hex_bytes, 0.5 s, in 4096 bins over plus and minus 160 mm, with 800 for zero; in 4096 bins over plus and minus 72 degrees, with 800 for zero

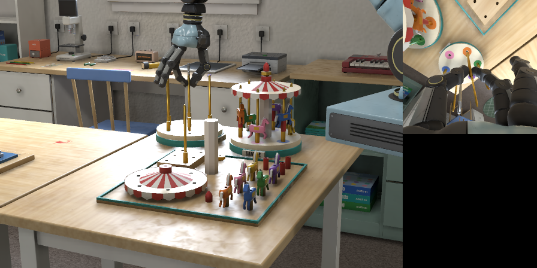R -43 361 1996, -7 100 -3, -94 -8 -32, 2, tips 0 -13 176, 30 95 176, 0 13 177, -30 95 176. Base. Camera 575, 0 26 97, 100 1 0

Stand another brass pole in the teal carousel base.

8037EE8A1800800800FFF800800800800800800800800800800800800800800800
